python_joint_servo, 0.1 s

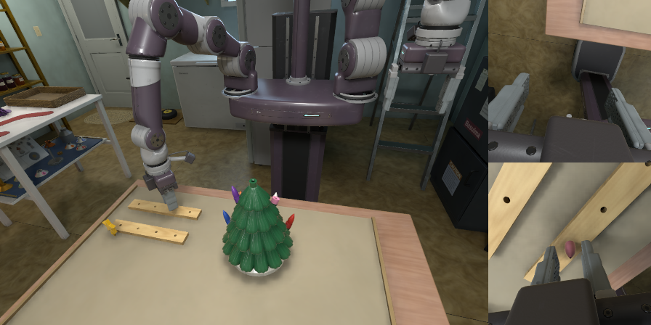R joints 17 56 0 109 0 16 20, 432 -304 903, 0 0 -100, -61 -79 0, 30. L joints 27 -15 18 126 0 52 -27, 271 292 1175, 0 -1 -100, 0 -100 1, 94. Torso joints 805. Base. Camera 880 110 1404, -78 -29 -56, -30 95 -7
right.servo_j([0.302, 0.978, -0.007, 1.897, 0.008, 0.276, 0.350])
right.gripper.move(0.030)
left.servo_j([0.465, -0.263, 0.307, 2.193, 0.008, 0.910, -0.470])
left.gripper.move(0.094)
torso.move(0.805)
base.move(0.000, 0.000, 0.000)

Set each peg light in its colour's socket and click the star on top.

right.servo_j([0.302, 1.006, 0.002, 1.879, 0.009, 0.254, 0.348])
left.servo_j([0.466, -0.264, 0.307, 2.194, 0.008, 0.910, -0.471])
